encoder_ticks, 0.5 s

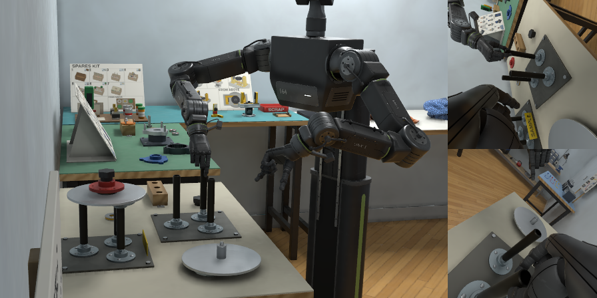R joints 72 40 -96 107 66 -40 8, 464 -37 156, 0 0 -100, 42 91 0, 8, tips 12 25 104, 15 52 106, 5 37 53, -9 36 47, -18 35 43. L joints 3 48 0 111 80 -67 -88, 481 285 201, 57 0 -82, 0 100 0, 61, tips 13 11 103, 13 -89 104, 5 -37 63, -8 -34 56, -18 -33 50. Torso joints 830. Base. Camera 1575 1510 649, -59 -78 -21, -80 60 2
2864,2508,950,3269,2800,1593,2135,8,12,25,104,15,52,106,5,37,53,-9,36,47,-18,35,43,2080,2598,2048,3314,2963,1291,1051,61,13,11,103,13,-89,104,5,-37,63,-8,-34,56,-18,-33,50,830,0,0,2048

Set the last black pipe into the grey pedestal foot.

2864,2508,950,3269,2800,1593,2134,11,2,23,104,25,54,106,5,37,56,-9,36,50,-18,34,45,2080,2599,2048,3315,2963,1290,1051,61,13,10,103,13,-89,104,5,-37,63,-9,-34,56,-18,-32,51,830,0,0,2048
